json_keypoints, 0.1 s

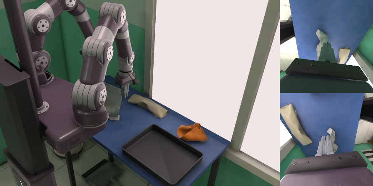R 388 -27 178, 0 7 -100, -100 -1 0, 2. L 389 187 185, 1 -3 -100, 100 1 1, 2. Base. Camera -444 -913 1041, 60 56 -58, 69 -72 1
{"right": {"points": [388.6, -35.1, 298.0, 399.2, -27.1, 178.3, 377.4, -27.2, 178.3]}, "left": {"points": [388.0, 191.0, 304.7, 399.7, 187.3, 184.8, 377.7, 187.1, 184.7]}, "base": [0.0, 0.0, 0.000]}

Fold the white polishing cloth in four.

{"right": {"points": [398.8, -46.6, 283.1, 411.8, -38.8, 163.4, 386.3, -39.0, 163.4]}, "left": {"points": [398.3, 181.7, 296.9, 411.8, 177.8, 177.1, 387.0, 177.5, 176.9]}, "base": [0.0, 0.1, 0.000]}
